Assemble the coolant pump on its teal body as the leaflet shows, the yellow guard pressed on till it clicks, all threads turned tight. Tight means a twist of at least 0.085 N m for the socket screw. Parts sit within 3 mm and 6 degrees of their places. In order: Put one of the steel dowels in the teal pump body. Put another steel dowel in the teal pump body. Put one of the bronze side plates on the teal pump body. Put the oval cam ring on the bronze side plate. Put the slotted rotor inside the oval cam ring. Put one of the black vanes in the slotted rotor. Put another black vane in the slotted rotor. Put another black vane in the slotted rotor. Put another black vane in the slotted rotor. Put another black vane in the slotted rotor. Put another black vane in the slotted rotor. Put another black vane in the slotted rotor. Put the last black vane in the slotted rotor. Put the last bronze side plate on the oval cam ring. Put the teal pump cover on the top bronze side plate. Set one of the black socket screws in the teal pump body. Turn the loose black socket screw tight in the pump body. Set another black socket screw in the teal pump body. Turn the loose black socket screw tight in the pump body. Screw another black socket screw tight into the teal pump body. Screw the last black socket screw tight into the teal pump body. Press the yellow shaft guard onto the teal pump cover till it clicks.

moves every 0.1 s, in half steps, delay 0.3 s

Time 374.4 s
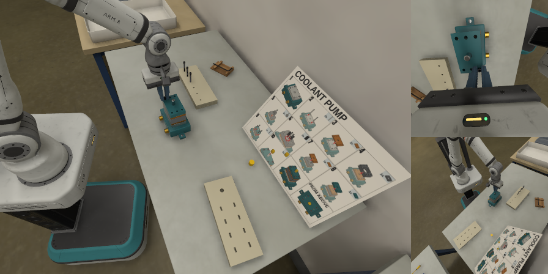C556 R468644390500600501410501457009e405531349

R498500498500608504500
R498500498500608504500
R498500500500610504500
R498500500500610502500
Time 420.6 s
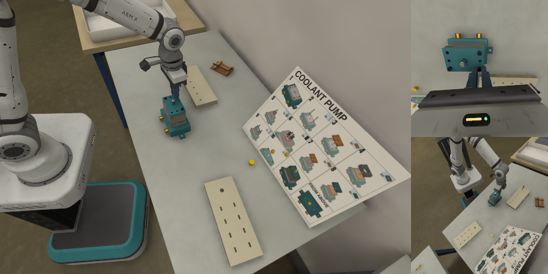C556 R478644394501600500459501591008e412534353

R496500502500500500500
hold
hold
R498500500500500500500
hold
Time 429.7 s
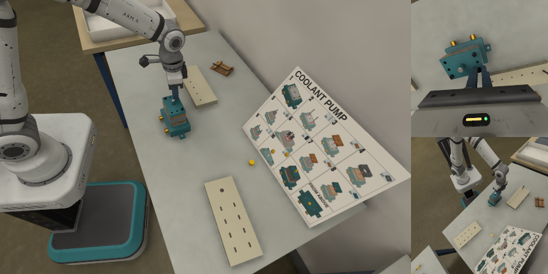C556 R478645394500600500477500597009e412534353

R500500500502564500500
R498498500502570500500
R498498500500570500500
R500498500500568500500
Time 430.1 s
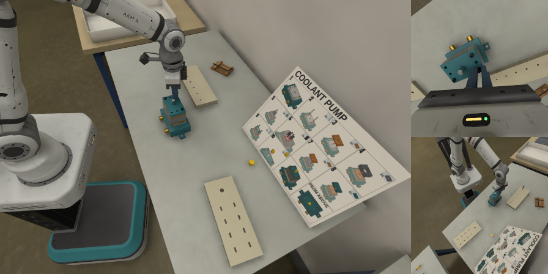C556 R478645394500600500499500600009e412534353

R500498500502570500500
R500500500502570500500
R500500500500478500500
hold
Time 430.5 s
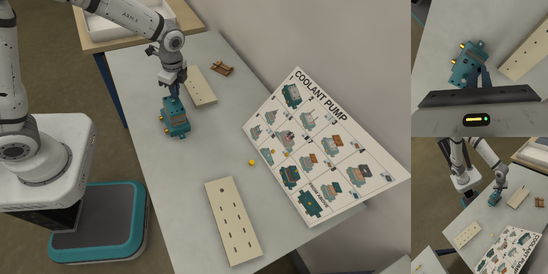C556 R478645394500600500549500587008e412534353

hold
hold
hold
R500500500500530500500
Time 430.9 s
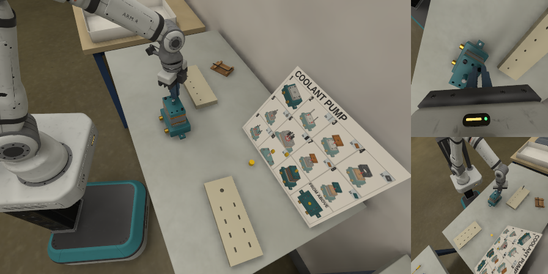C556 R478645394500600500547500588008e412534353

R500500500500562500500
R500500500500572500500
R500500500500572500500
R500500500500574500500
R500500500502574500500
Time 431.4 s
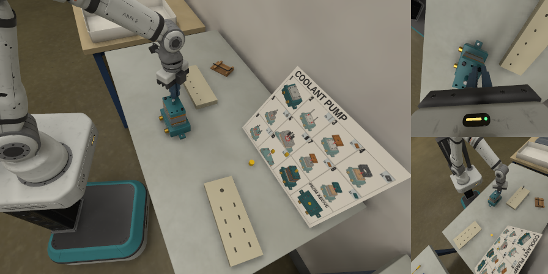C556 R478645394500600500565500576009e412534353

R500500500502572500500
R500500500500568500513
R500500502500544500500
hold
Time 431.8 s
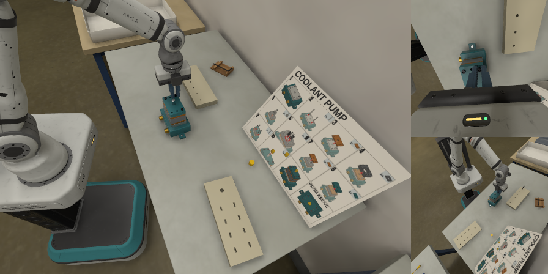C556 R478645394500600500595500531009e412534353

hold
hold
hold
hold
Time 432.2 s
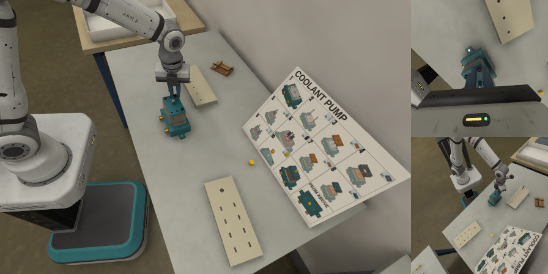C556 R478645394500600500600500498017e412534353

hold
R500484500500498500500
R500468506500494500500
R502464526500484500500
R504468550500472500500
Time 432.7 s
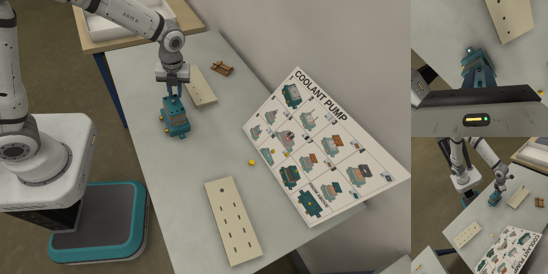C556 R478645394500600500600500499022e412534353

R506482578500452500500
R505492600500434500503
R507502614500420500500
R507510620500412500500
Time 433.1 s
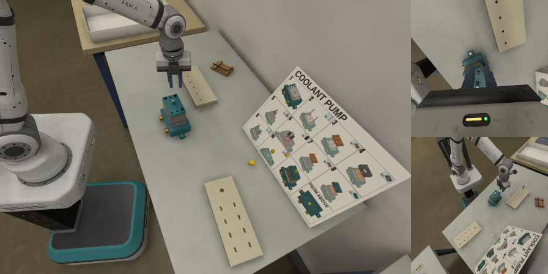C556 R478637402500600500599500515022e411534354

R507516622500408500500
R507520620500408500500
R507526616500414500500
R507532608502422500500
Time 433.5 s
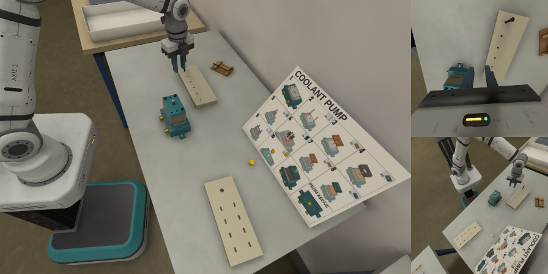C556 R480638427500600500572500570025e417541367

R506540586502440500500
R504544560502458500500
R502538532502476498500
R502526514500490498500
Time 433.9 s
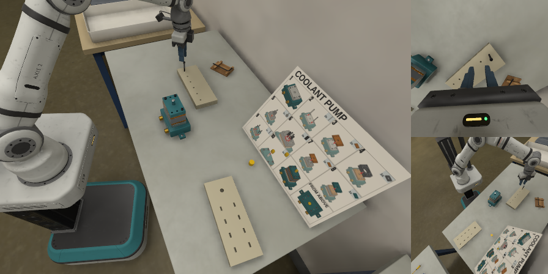C556 R481644451500600499518501598025e423554383

R500514502500496500500
hold
hold
hold
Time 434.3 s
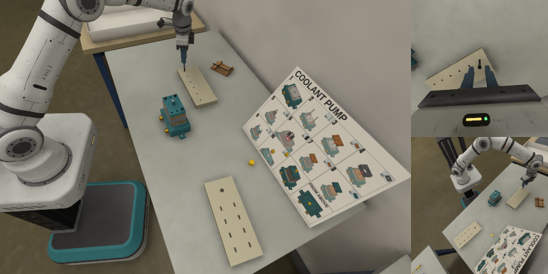C556 R482652457500600499502501600025e426561390

hold
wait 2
R500508500
R500514500
R500516500
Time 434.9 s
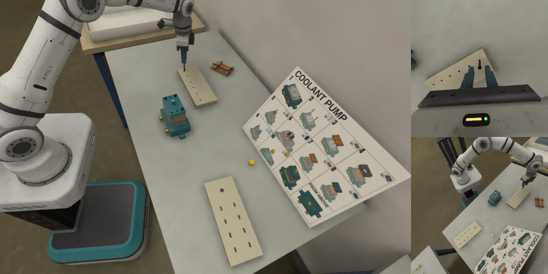C556 R482652457500600500501500600025e426562390

R500514500
hold
R500502500
R500500500500500500475
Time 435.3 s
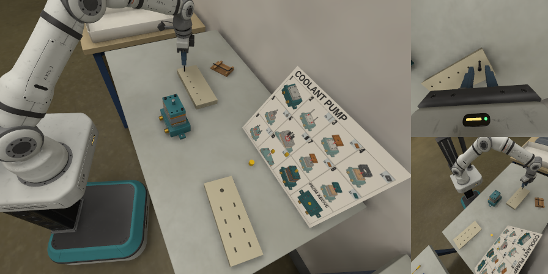C556 R482655457500600500501500600025e427562390

hold
hold
hold
R498498500
hold
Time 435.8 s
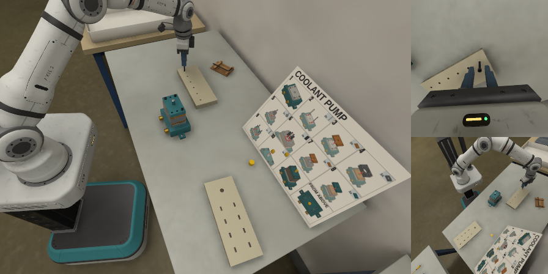C556 R482656457500600500501500600019e427563391

hold
hold
R500482500
R500464500
R500450494500496500500
